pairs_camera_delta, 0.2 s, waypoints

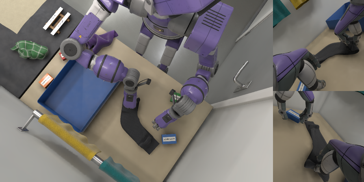R -20 55 1262, 1 5 100, -14 99 -4, 0, tips 15 36 125, 22 51 126, 4 50 125, -12 47 122. L 124 143 1210, 0 15 99, 78 -62 9, 40, tips 15 -19 124, 21 -75 125, 4 -75 125, -12 -75 122. Base. Camera 1302, 0 -15 -99

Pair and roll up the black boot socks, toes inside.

R: position x=+0 y=-2 z=-2 rotation rx=+1.9 ry=+0.5 rz=-0.3 grip=-1 thumb thumb_x=+5 thumb_y=+34 thumb_z=-16 index index_x=-3 index_y=-20 index_z=-10 middle middle_x=+1 middle_y=-9 middle_z=-5 ring ring_x=+0 ring_y=+0 ring_z=+0 | L: position x=+0 y=+0 z=+0 grip=-1 thumb thumb_x=+0 thumb_y=+0 thumb_z=+0 index index_x=+0 index_y=-1 index_z=+0 middle middle_x=+0 middle_y=+0 middle_z=+0 | base forward=+0 left=+0 turn_left=+0.0
